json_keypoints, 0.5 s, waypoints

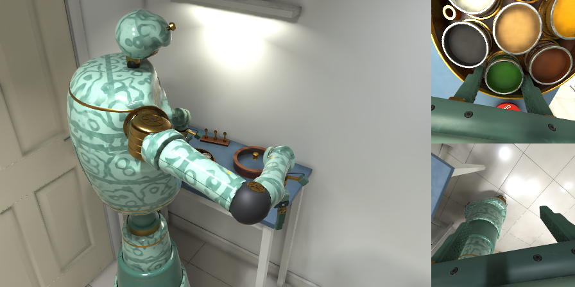R 386 -277 224, 0 0 -100, 0 -100 0, 110. L 221 348 43, 0 1 -100, -75 -66 -1, 59. Base. Camera -41 -1046 1051, 24 80 -55, 96 -28 3
{"right": {"points": [386.0, -277.1, 343.7, 385.9, -212.1, 223.7, 385.9, -342.1, 223.7]}, "left": {"points": [220.5, 347.4, 162.7, 191.0, 322.3, 42.5, 250.4, 374.1, 43.0]}, "base": [0.0, 0.0, 0.000]}

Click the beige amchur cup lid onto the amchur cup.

{"right": {"points": [386.0, -277.3, 343.8, 385.9, -212.3, 223.8, 385.9, -342.3, 223.8]}, "left": {"points": [211.6, 361.8, 194.2, 184.3, 334.4, 74.0, 239.5, 390.7, 74.5]}, "base": [-0.1, 0.1, 0.000]}
